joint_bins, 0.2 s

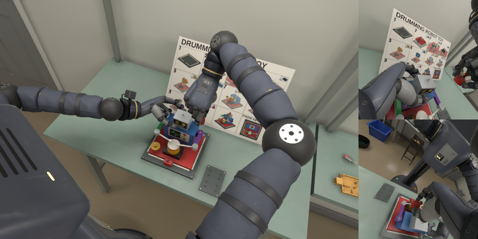R joints 107 20 -104 66 138 -111 -122, 505 -122 1010, -1 0 -100, -99 14 0, 10, tips 15 30 124, 16 64 125, 7 45 62, -10 42 56, -22 42 51. L joints 69 43 -86 114 20 -27 131, 532 -35 931, 1 -91 -42, -100 -2 0, 53, tips 15 -14 124, 23 -81 125, 7 -83 125, -10 -41 65, -21 -39 59. Torso joints 616. Base. Camera 65 -207 1591, 56 20 -80, 40 -92 5

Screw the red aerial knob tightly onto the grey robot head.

133 91 106 95 129 117 76 0 128 128 128 128 128 128 128 128 128 128 128 128 128 128 128 129 128 128 128 129 128 128 140 128 132 128 128 126 128 128 128 128 128 128 129 128 128 129 127 128 128 128
